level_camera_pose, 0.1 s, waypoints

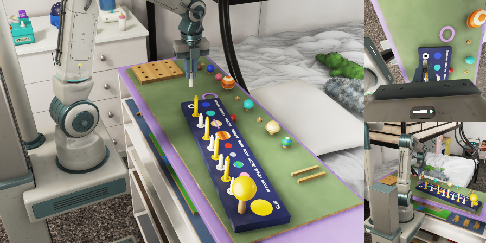R 24 600 1183, -1 100 0, 96 1 27, 10. Base. Camera 754, -1 56 83, 100 1 0
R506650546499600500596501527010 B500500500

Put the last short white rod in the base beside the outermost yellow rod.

R507655543500600500597500523000
